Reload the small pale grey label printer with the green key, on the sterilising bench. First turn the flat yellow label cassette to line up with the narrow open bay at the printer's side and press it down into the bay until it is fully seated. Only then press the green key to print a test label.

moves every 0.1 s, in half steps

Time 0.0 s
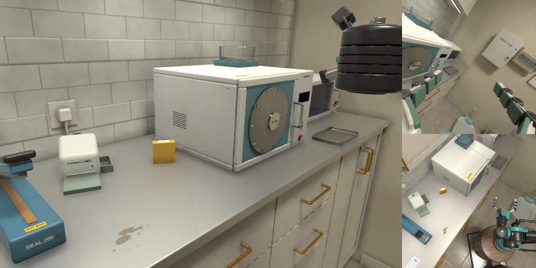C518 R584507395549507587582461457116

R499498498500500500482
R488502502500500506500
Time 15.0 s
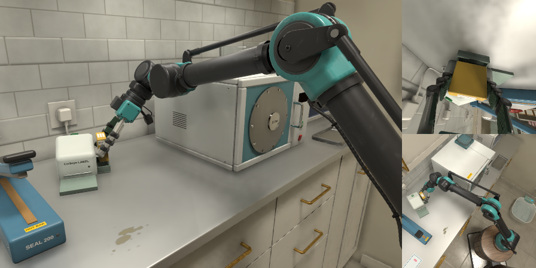C518 R431574455442579478537500407069

R495502493
R499504496
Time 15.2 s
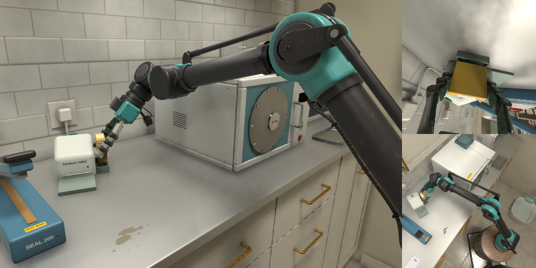C518 R430575455442578477537500407069

R499506498
R501510497
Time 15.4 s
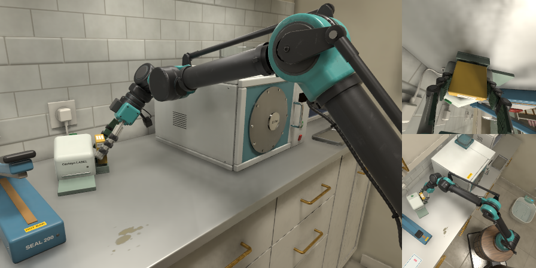C518 R430576455442578477537500407069

R501512497
R501512497
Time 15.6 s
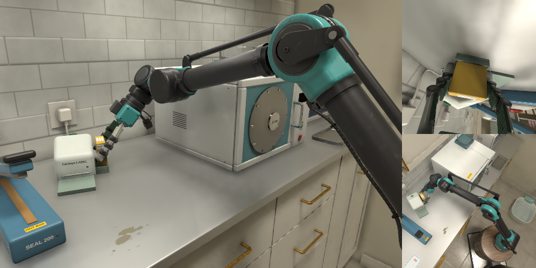C518 R430577455441578477537500407069

R502510499
hold
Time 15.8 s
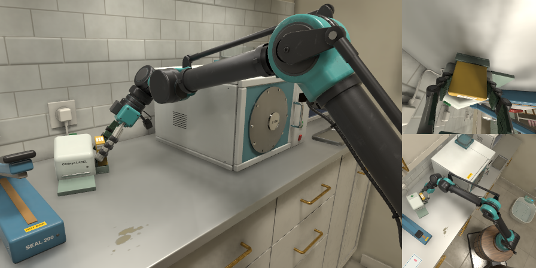C518 R430577455441578477537500407069

R502510499
hold
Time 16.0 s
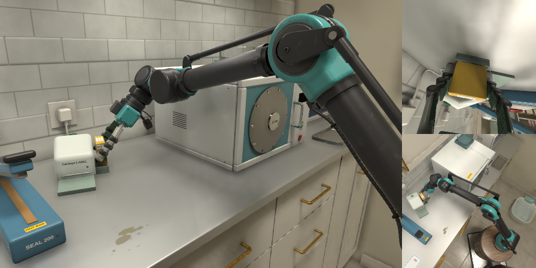C518 R430577455441578477537500407069

R501508497
R508494493
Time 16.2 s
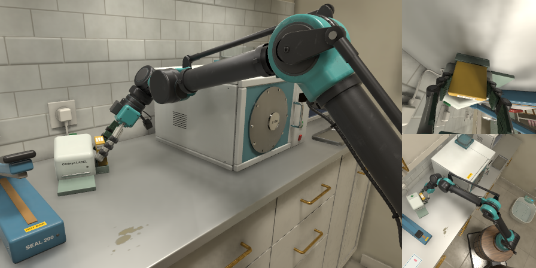C518 R430577455441578477537500407069

R517482483
R533480461500502500500
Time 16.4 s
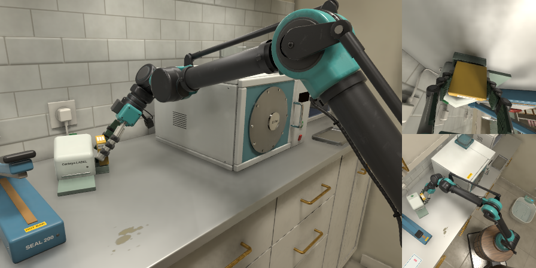C518 R431576453442578477537500407069

R546488439
R555494427
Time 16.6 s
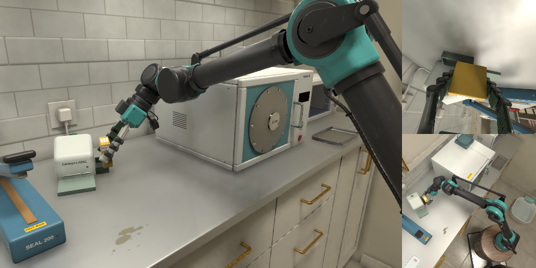C518 R437575445441578478536501407069

R555496427
R546500439497500499500
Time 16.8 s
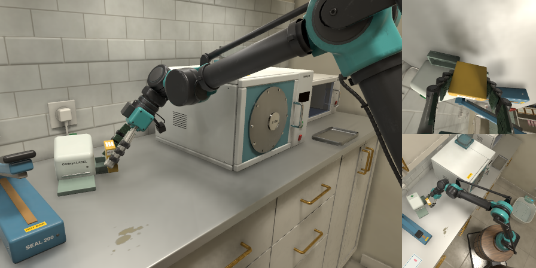C518 R442575439441578478535501406069

R533508456
R518518474
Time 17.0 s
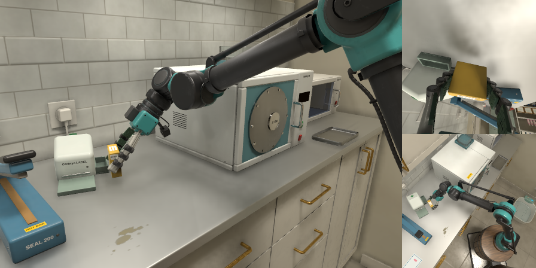C518 R446577433441578478535500406069

R510524488
R505524496
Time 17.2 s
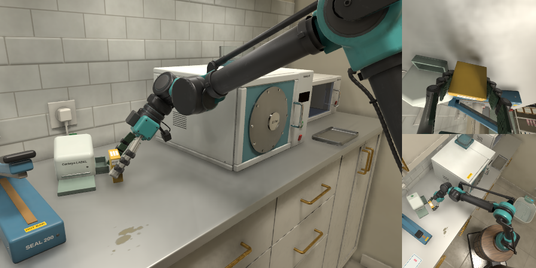C518 R446580433441578477535499406069

R502522499500500500518
R502512499
